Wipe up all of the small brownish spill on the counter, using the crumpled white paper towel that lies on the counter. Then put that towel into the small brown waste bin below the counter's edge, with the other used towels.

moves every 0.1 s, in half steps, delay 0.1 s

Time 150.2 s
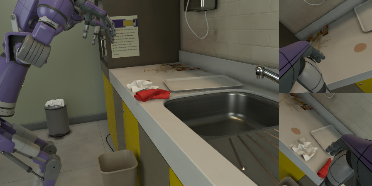C514 R456499513500600500589500545096t515488623i521606624m504606625r487607622e405509467 L446512606500600500411500455096t515512623i521394624m504394625r487393622e383479657

hold
R506506506t500506501i500494501m500494500r500494500
R513518514500498500500t500511501i500489501m500488500r500488500
R526534528500496500500t500511501i500488501m500488500r500488500
R537548541500494500500t500512500i500488500m500488500r500488500
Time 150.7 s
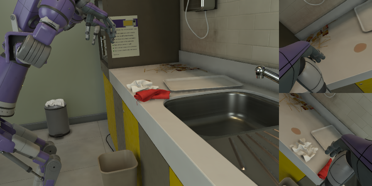C514 R458501515500600500589500546086t515496624i521597626m504598625r488598622e405509467 L446512606500600500411500455096t515512623i521394624m504394625r487393622e383479657

R545558550500492500500t500512500i500489500m500488500r500488500
R550564555500490500500t500512500i500489500m500488500r500488500
R550566558501490498500t500505500i500498500m500499500r500494500
R554568559501492498500t501515499i500493499m500496499r500496500
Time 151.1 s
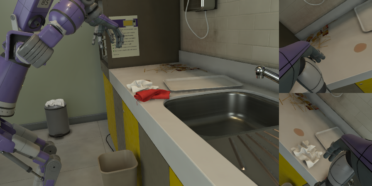C514 R468514525499600499586501551058t515510624i521583626m504583625r488583622e406509468 L446512606500600500411500455096t515512623i521394624m504394625r487393622e383479657

R552566559503492499500t500503500i500497500m500497500
R554568559503490499500t500508500i500494500m500495500
R553566557501490498500t499496500i500501500
R553568557501492498500i500501500
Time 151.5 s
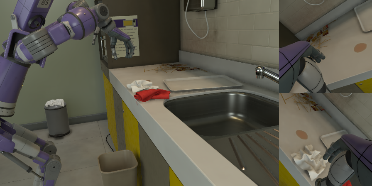C514 R480529539500600499582501557047t515518624i521578625m504580625r488581622e411501472 L446512606500600500411500455096t515512623i521394624m504394625r487393622e383479657

R554568559501492498500
R554568559501492498500t500498500e545470547
R551566556503492499500
R549562552503492499500
